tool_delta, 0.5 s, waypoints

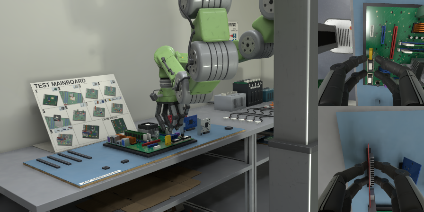R 77 336 1738, 0 100 0, 71 0 -70, 4, tips 19 -9 147, 18 11 146, -18 11 147, -18 -10 146. L 28 307 1377, 1 100 -3, -71 3 70, 15, tips 18 16 147, 18 -16 147, -18 -15 147, -18 15 146. Base. Camera 1258, -1 16 99, 100 4 0

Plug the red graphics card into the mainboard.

R499500479500500501496t500521488i500472484m500469482r500527485 L587506458500499474499t500500499i500500500m500501499r500500500 B500500500
